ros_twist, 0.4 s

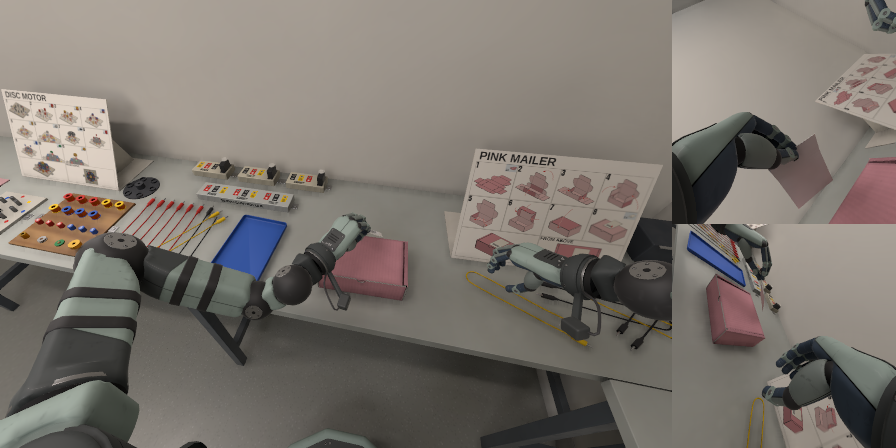R 460 -248 994, 17 12 -98, 77 60 21, 30, tips 13 18 105, 18 60 105, 3 61 105, -11 61 102. L 534 22 990, 71 -41 -57, -50 29 -82, 0, tips 13 -37 105, 18 -45 105, 4 -44 105, -10 -44 101. Base. Head 10 47. Camera 132 13 1444, 67 12 -73, 17 -98 0

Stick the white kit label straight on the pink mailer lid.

right_twist: {linear: {x: 0.090, y: 0.140, z: -0.072}, angular: {x: -0.14, y: 0.12, z: 0.35}}
right_gripper: {position: 0.030}
right_thumb: {thumb_x: 0.000, thumb_y: 0.000, thumb_z: 0.000}
right_index: {index_x: 0.000, index_y: 0.000, index_z: 0.000}
right_middle: {middle_x: 0.000, middle_y: 0.000, middle_z: 0.000}
right_ring: {ring_x: 0.000, ring_y: 0.000, ring_z: 0.000}
left_twist: {linear: {x: -0.021, y: -0.043, z: -0.117}, angular: {x: -0.02, y: -0.01, z: 0.01}}
left_gripper: {position: 0.000}
left_thumb: {thumb_x: 0.000, thumb_y: 0.000, thumb_z: 0.000}
left_index: {index_x: 0.000, index_y: 0.000, index_z: 0.000}
left_middle: {middle_x: 0.000, middle_y: 0.000, middle_z: 0.000}
left_ring: {ring_x: 0.000, ring_y: 0.000, ring_z: 0.000}
cmd_vel: {linear: {x: 0.000, y: 0.000}, angular: {z: 0.000}}
head: {pan: 0.00, tilt: 0.00}
